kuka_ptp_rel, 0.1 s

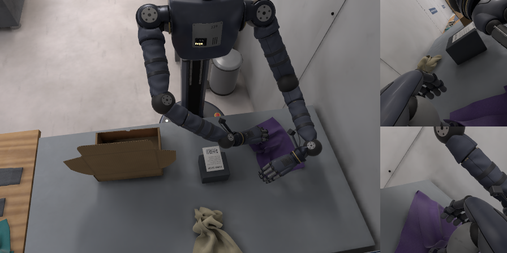R joints 66 0 -108 60 -19 32 79, 438 212 38, -11 46 -88, -20 86 47, 57, tips 15 11 125, 21 82 125, 4 83 125, -13 83 122, -28 85 109. L joints 39 25 -20 51 89 -75 -85, 617 216 38, 10 -33 -94, -28 90 -34, 58, tips 15 -10 124, 21 -83 125, 4 -83 125, -13 -84 121, -27 -86 110. Torso joints 797. Base. Camera 986 -212 1196, -49 9 -87, 14 99 3

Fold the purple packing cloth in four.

R: PTP_REL {A1 0.01, A2 0.15, A3 0.03, A4 0.05, A5 0.01, A6 0.09, A7 -0.05}
R: GRIP(46.9)
L: PTP_REL {A1 0.01, A2 -0.01, A3 0.03, A4 -0.26, A5 0.03, A6 -0.03, A7 -0.25}
L: GRIP(47.9)
